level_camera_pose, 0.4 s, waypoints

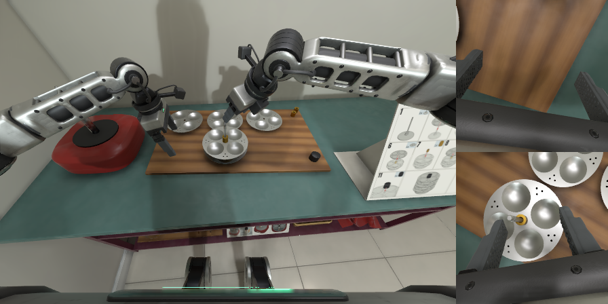R 23 273 381, -35 85 40, 75 0 66, 63. L -182 353 354, 17 98 4, 18 1 -98, 110. Base. Head 0 50. Camera 453, 0 77 64, 100 0 0
R506568345465585540575500566063 L454588338517598504518501402110 B500500500 E500500

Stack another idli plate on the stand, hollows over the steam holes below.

R517567359476583550590500543084 L454587338517599504518501402110
